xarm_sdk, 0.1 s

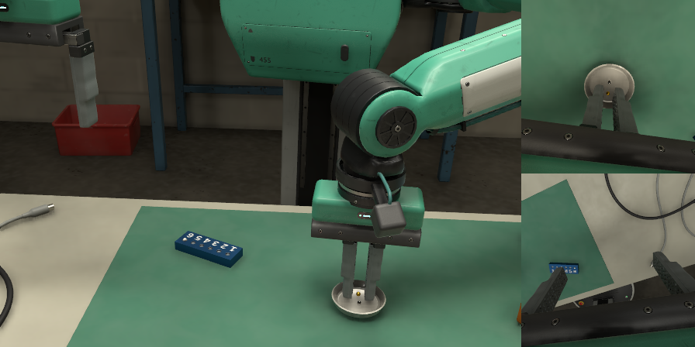R 670 -179 213, 0 0 -100, 0 -100 0, 110. L 619 166 18, 0 0 -100, 9 -100 0, 13. Camera 1144 197 417, -86 -24 -45, -27 96 0
right.set_servo_cartesian([670.0, -178.6, 213.5, 180.0, 0.1, 0.0])
right.set_gripper_position(850)
left.set_servo_cartesian([618.8, 166.4, 18.3, -179.8, 0.2, 5.4])
left.set_gripper_position(100)

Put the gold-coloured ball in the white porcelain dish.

right.set_servo_cartesian([670.0, -178.5, 213.5, 180.0, 0.1, 0.0])
left.set_servo_cartesian([618.7, 166.5, 18.2, -179.9, 0.1, 5.4])
left.set_gripper_position(142)
